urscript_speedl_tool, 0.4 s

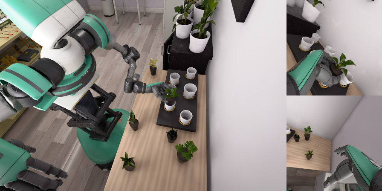R -260 360 88, 8 99 12, 85 0 -53, 96, tips 15 -12 123, 21 106 124, 4 106 125, -13 107 122, -28 104 102. L 95 612 457, 69 28 -66, -69 0 -72, 28, tips 15 -17 124, 14 -75 126, 6 -45 64, -10 -42 57, -22 -42 52. Camera 723, -5 79 61, 100 7 0

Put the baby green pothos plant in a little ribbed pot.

speedl(in_tool([0.000, 0.000, 0.000, 0.00, 0.00, 0.00]), a=5) # right
rq_move(0) # right
set_thumb([0.000, 0.000, 0.000]) # right
set_index([0.000, 0.000, 0.000]) # right
set_middle([0.000, 0.000, 0.000]) # right
set_ring([0.000, 0.000, 0.000]) # right
set_little([0.000, 0.000, 0.000]) # right
speedl(in_tool([-0.051, -0.001, 0.015, 0.00, 0.00, 0.00]), a=5) # left
rq_move(220) # left
set_thumb([0.000, 0.000, 0.000]) # left
set_index([0.000, 0.000, 0.000]) # left
set_middle([0.000, 0.000, 0.000]) # left
set_ring([0.000, 0.000, 0.000]) # left
set_little([0.000, 0.000, 0.000]) # left
